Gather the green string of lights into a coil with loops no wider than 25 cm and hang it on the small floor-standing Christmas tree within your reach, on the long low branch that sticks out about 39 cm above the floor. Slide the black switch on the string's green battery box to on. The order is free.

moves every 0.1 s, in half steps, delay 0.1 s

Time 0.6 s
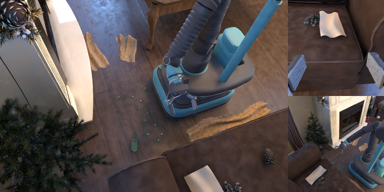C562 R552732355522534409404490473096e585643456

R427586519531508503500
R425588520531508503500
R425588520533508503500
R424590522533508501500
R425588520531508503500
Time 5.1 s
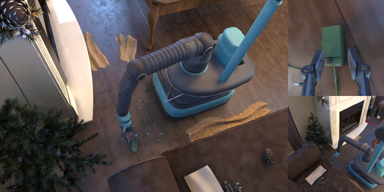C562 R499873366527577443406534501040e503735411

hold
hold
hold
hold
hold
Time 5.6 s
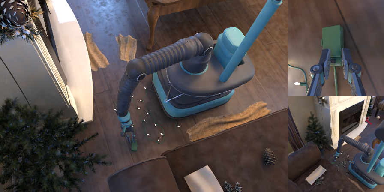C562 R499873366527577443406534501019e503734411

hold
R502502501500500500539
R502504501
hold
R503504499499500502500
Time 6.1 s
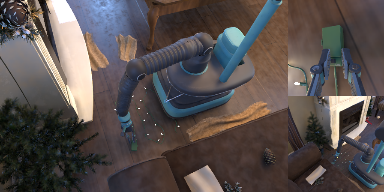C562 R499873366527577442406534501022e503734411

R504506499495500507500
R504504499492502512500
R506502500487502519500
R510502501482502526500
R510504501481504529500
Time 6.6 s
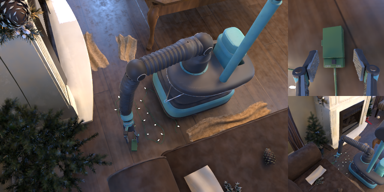C562 R501874366515574434402519500058e503735410

R510504501481504529500
R508506501484504526500
R506506500486502521500
R504506499491502514500
R502506501495502507500
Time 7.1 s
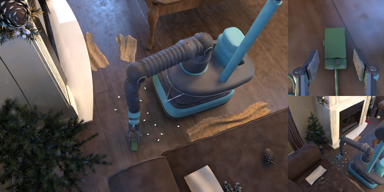C562 R503876366500567426400501501058e503740409

R502502501499500504500
R500500500
hold
R500500500500500500470
hold
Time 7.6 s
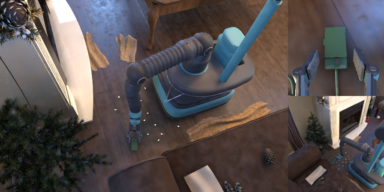C562 R503876366499567426400500501058e503740409

hold
hold
hold
hold
hold
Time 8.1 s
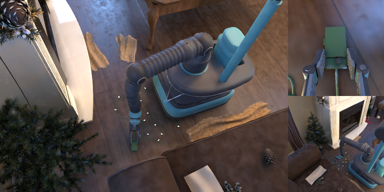C562 R503876366499567426400500501037e503741409

hold
R498486499
R492470497501502498500
R473456492501506498500
R450452486498508499500
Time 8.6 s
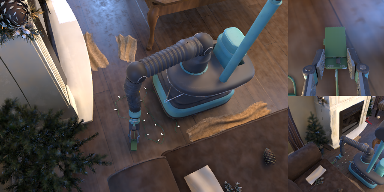C562 R500871365498567426400500503037e504735409

R423456477498514499500
R406468473500518500500
R403482469500520500500
R406492466499518502500
R413510465499516502500
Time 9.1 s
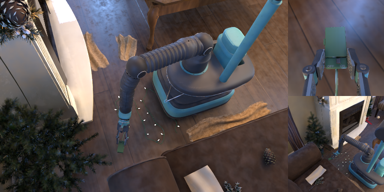C562 R478864358488567427401501517037e503731412

R420524463500514500500
R434534466500512500500
R446536468499510502500
R462536476
R478532484
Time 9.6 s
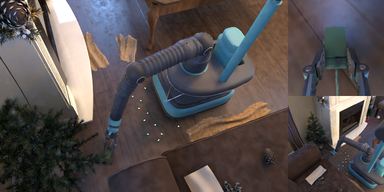C562 R461872350481567428403501526037e503743410

R488524492500502500500
R494516494
hold
hold
hold
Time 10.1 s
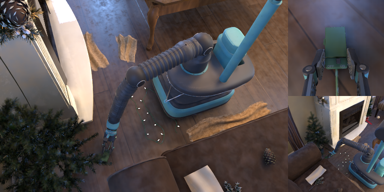C562 R459876348480567428404501527037e503748410

R500500500500500500526
hold
hold
hold
hold
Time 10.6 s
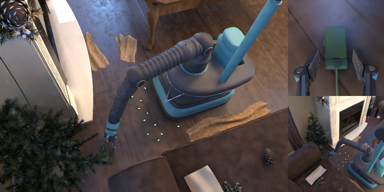C562 R459876348480567428404501527063e503748410

hold
hold
hold
R501498504
R503496510
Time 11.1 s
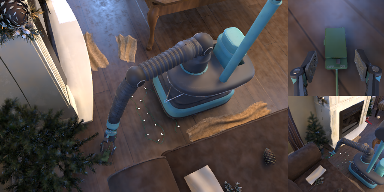C562 R460875349480567428404501527063e503747410

R506486524
R512474545
R521464559502498501500
R533462561502494501500
R551460546504486499500
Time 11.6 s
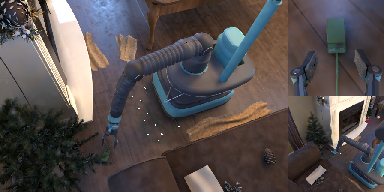C562 R465868361482567428403500525063e500737415

R574462524508476501500
R593462508510468501500
R603464499511462500500
R606464494513460500500
R609466492513460500500
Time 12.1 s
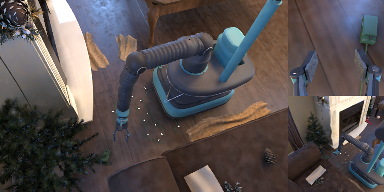C562 R490858363501574433400497495063e505722412

R611466493513460500500
R609464492513460500500
R607464492513460500500
R606466494513460500500
R603474497512460502500
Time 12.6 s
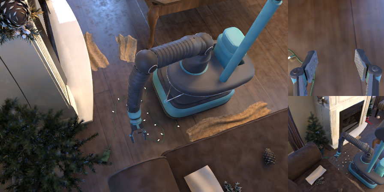C562 R515850361520580444406498465063e516708404

R597482501513462505500
R592492505514462507500
R586498508511462510500
R584504509511462510500
R582504508513464511500
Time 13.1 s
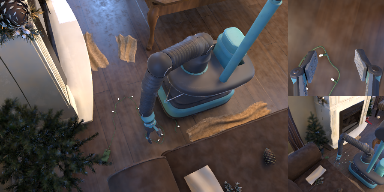C562 R540848362530588464426497433063e530701394

R582504508513464511500
R581504510513464511500
R580506514513466511500
R580514525512468513500
R576524536511472517500
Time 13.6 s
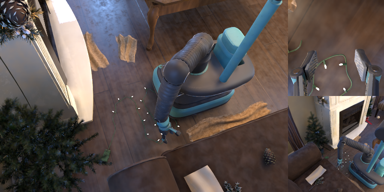C562 R559850366528594481447499415063e547699383

R567530545510478519500
R557532548511482517500
R545526541508486513500
R532520530505490510500
R515510516
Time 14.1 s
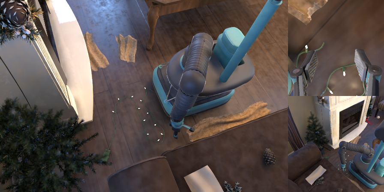C562 R574857376516598493462500408063e561703374

R506504506501498503500
hold
hold
hold
R501510504500500500466
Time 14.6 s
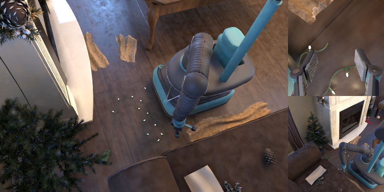C562 R574857377516599493462500407063e562704373

R503526510
R505548517
R505562523
R506566525500502500500
R505560521
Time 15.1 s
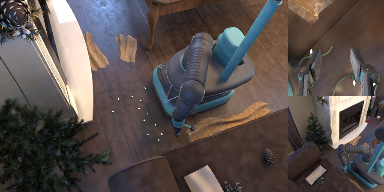C562 R575870381516599493462500408030e560717369

R503548514
R501536509500500500500
R501522504
R501514504
hold
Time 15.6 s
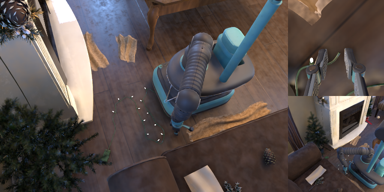C562 R576878384516598493462500408029e559727367

R500502500
R500502500500500500472
hold
hold
hold
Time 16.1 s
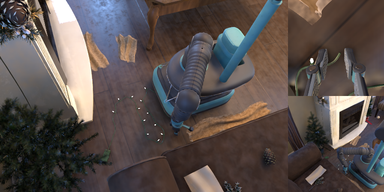C562 R576878384516599493462500408022e559727366

hold
hold
hold
hold
hold
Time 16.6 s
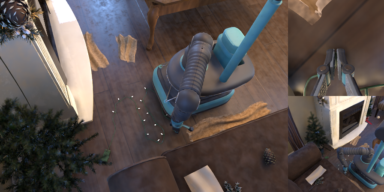C562 R576879384516599493461500408003e559727366

hold
R495492490499500497500
R488482479499500496500
R477466462498500493500
R469452451495500490500
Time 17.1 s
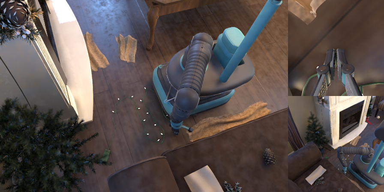C562 R572874378519598492462500408003e557723368

R462440446496500488500
R461434450496500488500
R461420461494502487500
R465406475494504487500
R466396483496506488500
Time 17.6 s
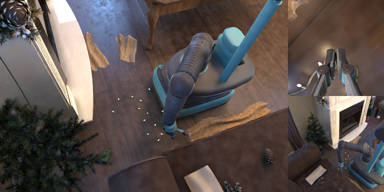C562 R562853368529595487460500409003e548704379

R466392488496506488500
R467390492494506487500
R467390492494506487500
R467390490494506487500
R467390490496506488500
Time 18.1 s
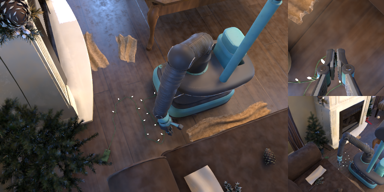C562 R553824365538590479454499411003e546681397

R467390490496506488500
R467390490494506487500
R468390489495506485500
R468390489495506485500
R475388493494504487500
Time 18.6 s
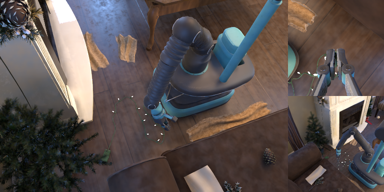C562 R545798363545585474449500414003e550665415

R484388498492504487500
R498386506492504487500
R508386513492504487500
R514384515490504486500
R515386516490504486500
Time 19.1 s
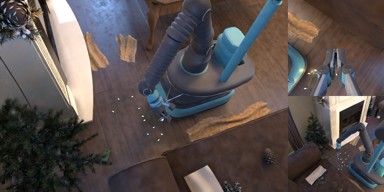C562 R544769365552578466446499416003e560652432

R515384516490504486500
R517384519490502486500
R515384518490502486500
R515384516492504487500
R515384516492504487500
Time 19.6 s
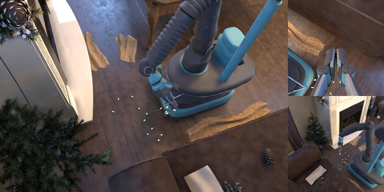C562 R548736371559569457442499419003e574645448

R515384516490502486500
R515384516490502486500
R515384516490504486500
R515384516490504486500
R515382518488502485500
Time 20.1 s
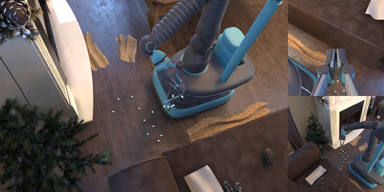C562 R551709375563560451439499421003e587642460

R515382518488502485500
R515384516490502486500
R514384515490502486500
R513384517490502488500
R513398522490504488500
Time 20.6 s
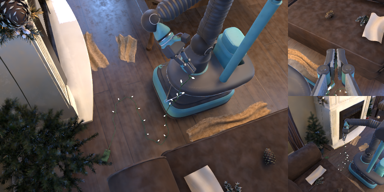C562 R555679380567549445436500423003e595642466

R517422529491502490500
R513472541496500494500
R504518554500500500500
R483550560503500503500
R463560561506500506500
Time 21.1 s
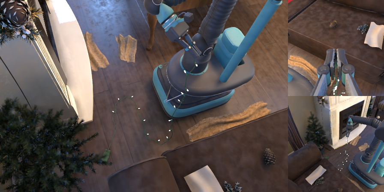C562 R556675392567546442435500424003e603643469

R441566551508498507500
R426564541507498509500
R416564527507498509500
R413564518507498509500
R411568504507500509500
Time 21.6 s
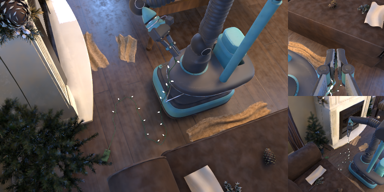C562 R535693402564554446435501424003e590642463

R415564493507500509500
R446542491
R478516496502500505500
hold
hold
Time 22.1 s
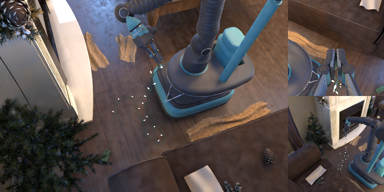C562 R526700402562559448435500424003e579643460

hold
R469526485501500503500
R439552470504502506500
R422570462506504506500
R428570464507506509500
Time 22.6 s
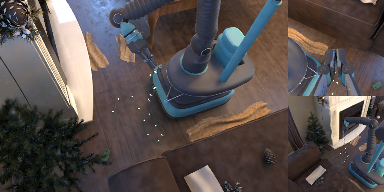C562 R516709397560562449435500424003e569645456

R427574472509508510500
R428576483509508512500
R426578499507508511500
R429576515507508509500
R433574531509508510500
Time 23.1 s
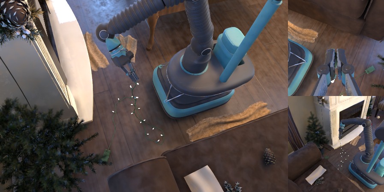C562 R495730395551570450430501429003e552651451

R437570539509506510500
R442570543509506510500
R445570546509506510500
R449570548509506510500
R448570549507506509500
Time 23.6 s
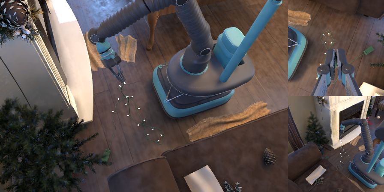C562 R481749407543578454426501433003e540657452

R449572552509508510500
R452576557509508510500
R455578560510508508500
R460578564510506508500
R468574565512506508500
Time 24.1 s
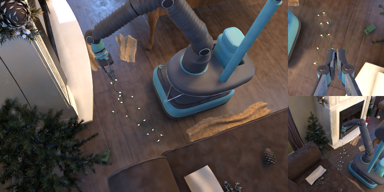C562 R469769422535584457422500437003e528664456

R480572567511506510500
R494572570510506508500
R508570573510506508500
R523570572510506508500
R536570570510506508500
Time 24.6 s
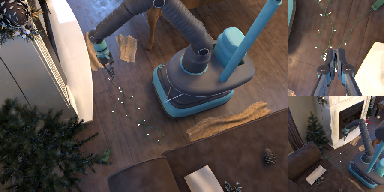C562 R470788441526589463419500442003e524668462

R547572566511506506500
R555572560511506506500
R563570550511506506500
R569566538511506506500
R575562516509506505500
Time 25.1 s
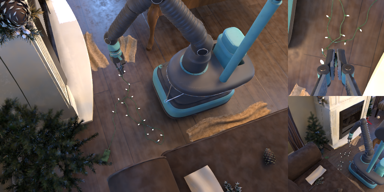C562 R484804453520593468416500446003e523668468

R579558494507504505500
R576554466504504501500
R567552443502504501500
R554550426500504500500
R543550416
